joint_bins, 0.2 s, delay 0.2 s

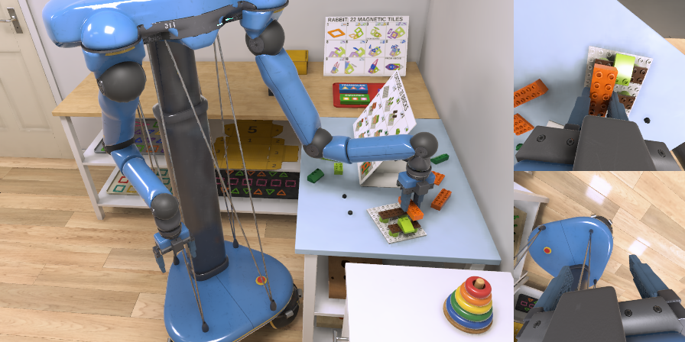R joints -2 -42 128 0 -86 2, 180 -212 734, 0 0 -100, 0 -100 0, 94. L joints 29 23 87 0 -110 -49, 504 450 840, 0 0 -100, -34 -94 0, 30. Torso joints 646. Base. Camera 1100 -466 1756, -68 42 -60, 55 83 -5

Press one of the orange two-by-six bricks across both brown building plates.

128 128 128 128 128 128 255 128 127 124 128 133 128 0 128 128 128 128
